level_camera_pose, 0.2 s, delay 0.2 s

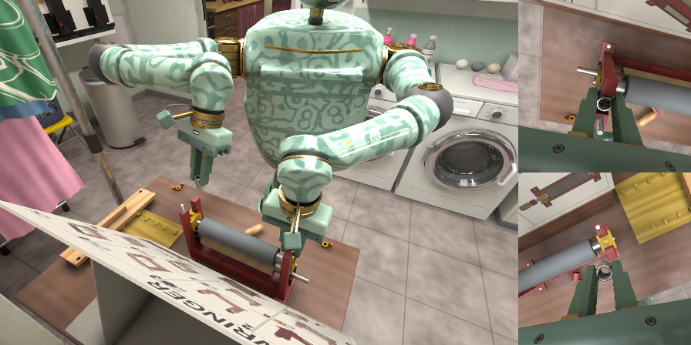R -127 382 443, -19 95 -24, -79 0 62, 18. L 69 448 308, 0 100 -1, -90 0 44, 18. Base. Camera 619, 1 64 77, 100 -1 0
R468596361481595476421500562018 L517612327500600499410500544018 B500500500

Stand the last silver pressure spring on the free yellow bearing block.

R462597355485594470411500545001 L517612327499600499410500544001
